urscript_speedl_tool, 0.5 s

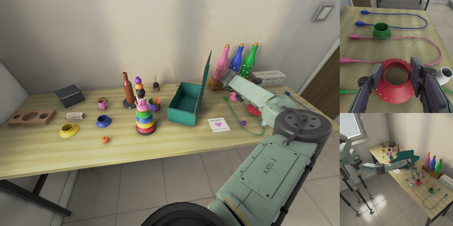R 465 481 571, 79 61 5, 11 -7 -99, 50. Base. Camera 547, 0 69 72, 100 0 0

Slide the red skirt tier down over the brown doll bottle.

speedl(in_tool([0.147, -0.010, -0.170, -0.01, 0.02, 0.01]), a=5)
rq_move(169)
set_base([0.000, 0.000, 0.000])
